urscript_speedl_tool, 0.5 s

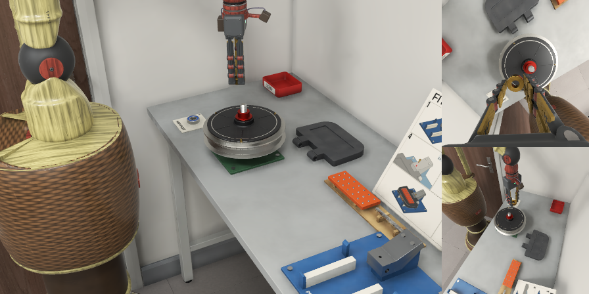R 14 644 1423, 0 100 -1, -14 -1 -99, 40. Base. Camera 874, -3 53 85, 100 5 0

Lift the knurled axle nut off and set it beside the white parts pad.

speedl(in_tool([-0.077, -0.190, 0.056, 0.00, 0.00, 0.73]), a=5)
rq_move(253)
set_base([0.000, 0.000, 0.000])
